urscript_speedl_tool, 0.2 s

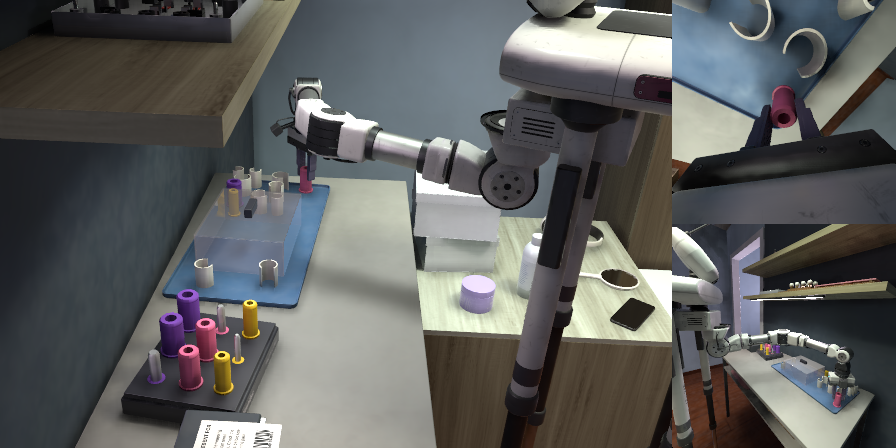R -58 720 1667, -1 100 1, -63 -1 78, 31. Base. Camera 1555, 1 46 89, 100 -3 0

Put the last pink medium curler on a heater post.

speedl(in_tool([0.004, -0.002, -0.116, 0.00, 0.00, 0.00]), a=5)
rq_move(207)
set_base([0.000, 0.000, 0.00])
